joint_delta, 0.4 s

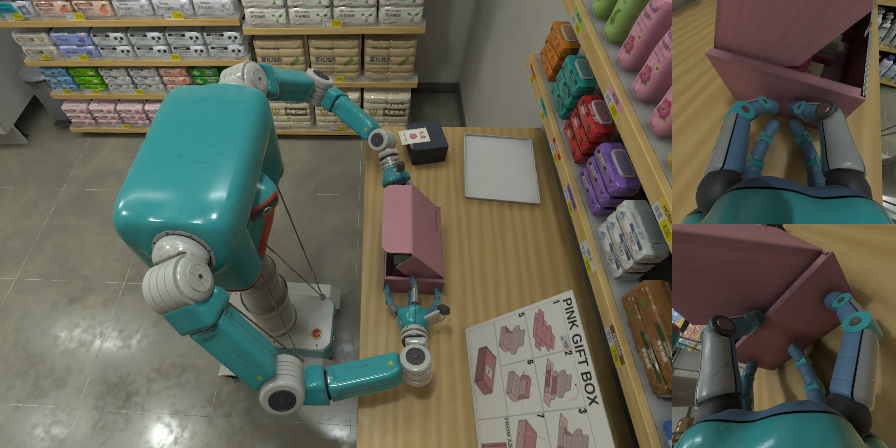R joints 30 26 -17 72 -76 77 -81, 489 -128 911, -1 95 -30, 0 -30 -95, 40, tips 0 -37 124, 61 0 124, 0 17 123, -60 0 124. L joints 28 50 -45 101 -83 30 -95, 475 138 899, 36 -82 -44, -54 -57 62, 19, tips 0 15 123, 17 0 123, 0 -17 123, -17 0 123. Torso joints 493. Base. Camera 381 -563 1891, -9 54 -84, 99 9 -5

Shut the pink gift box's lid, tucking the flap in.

R496496493503488489507485t500508499i497500500m500500500r499500498 L503500500501502502501517t500518504i503500500m500497500r497500500 B500500500
